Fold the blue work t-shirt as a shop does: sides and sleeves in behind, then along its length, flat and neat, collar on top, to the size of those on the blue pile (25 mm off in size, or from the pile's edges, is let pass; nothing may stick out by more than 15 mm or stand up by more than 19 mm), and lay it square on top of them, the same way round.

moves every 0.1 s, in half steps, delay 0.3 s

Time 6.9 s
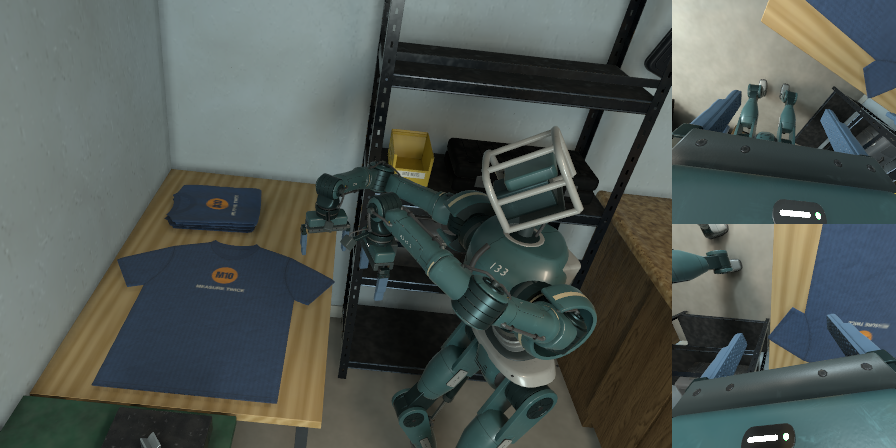C534 R514739575500600500404500473110e555706634 L542714509497600502479497598105e585670446

L504500480510532516500
L504498480510532516496
L506498481510530516500
L507500480511530518497
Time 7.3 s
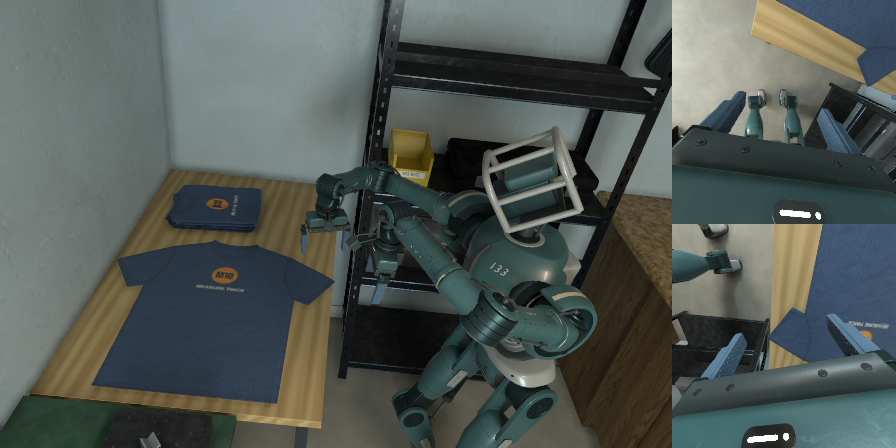C534 R514739575500600500404500473110e555706634 L543713506488599510499490599098e589673436

L507500480511530518500
L507498480510532516496
L507498482510532516500
L507498482510530516496
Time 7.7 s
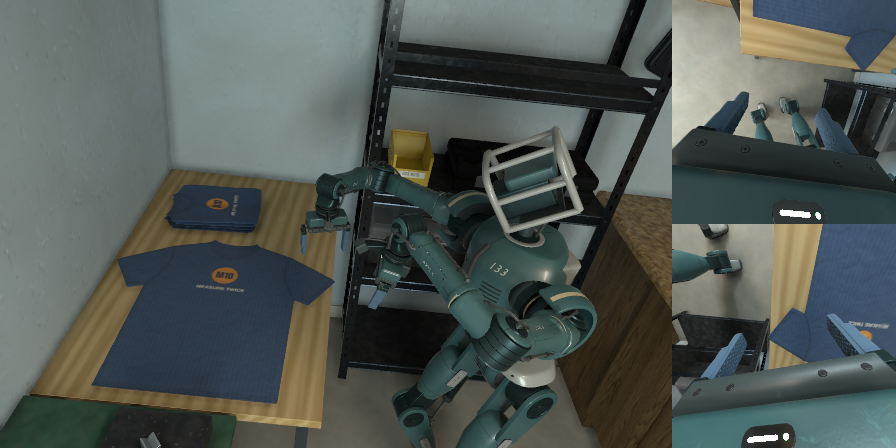C534 R514739575500600500404500473110e555706634 L544713501478595523526483595091e594678426

L507498480510530516500
L507498480510532516497
L508500481511532515500
L508498481511530515496
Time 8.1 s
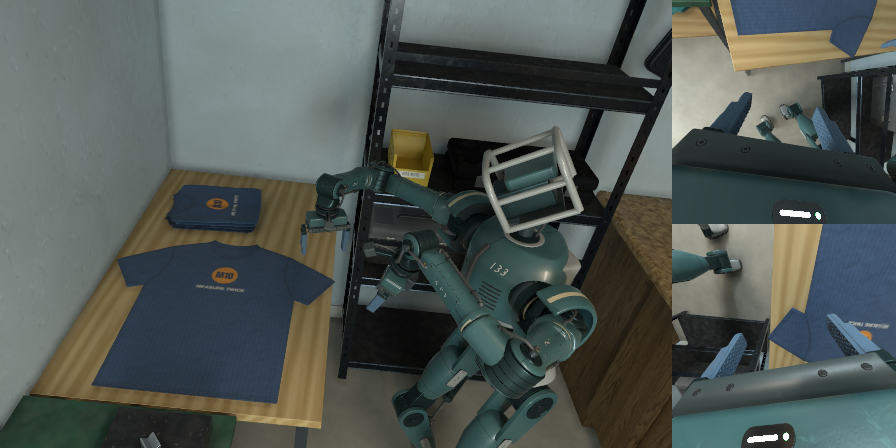C534 R514739575500600500404500473110e555706634 L546712497473590535549481585083e600685417

L511498481510530516500
L511498481510530516496e533528473
L510498482510532516500e531528476
L508498481511532518497e528530479
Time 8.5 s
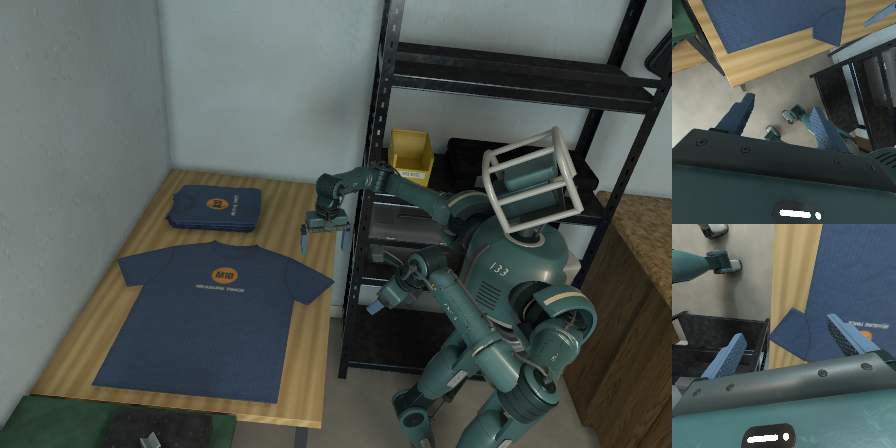C534 R514739575500600500404500473110e555706634 L548712493472583548569482570076e606692411

L508496481511530518500
L511498481510530516496
L511498481510532516500
L511498481510532516497
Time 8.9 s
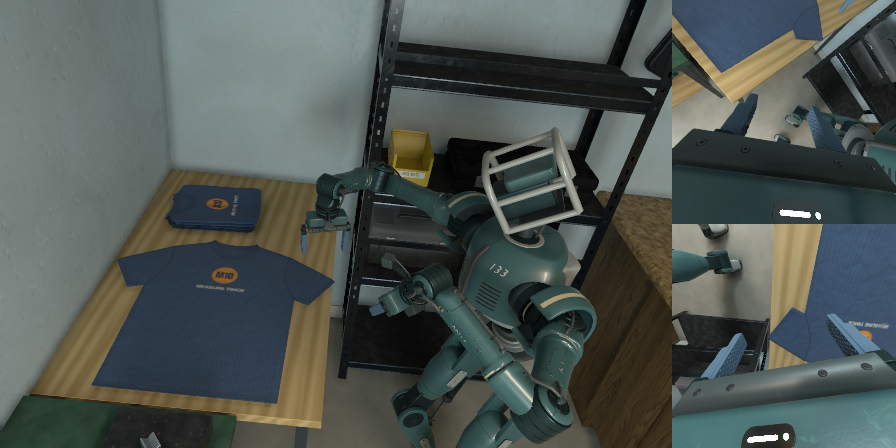C534 R514738575500600500404500473110e555707634 L550712489475575561585487551069e612699406

L511498481511530515500
L510498482510526513500
L509498487507520511500
L505498491503514508500
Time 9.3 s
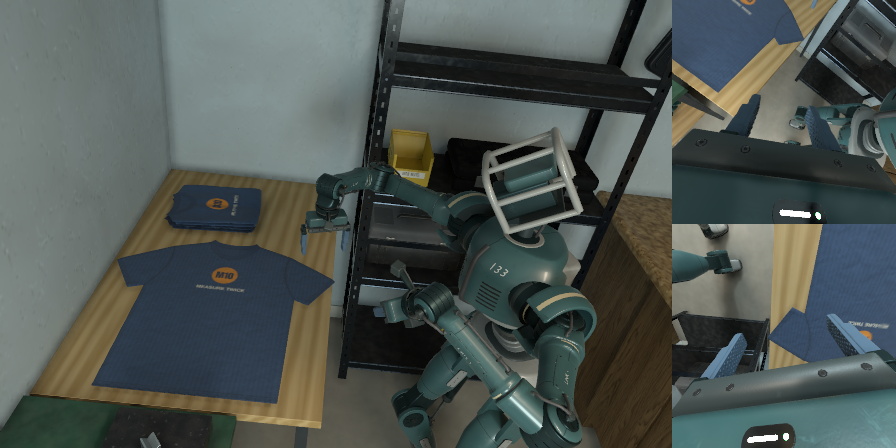C534 R514739575500600500404500473110e555707634 L552711486480569570594494533062e617705404

L504500495502508504500
hold
L500500500
hold
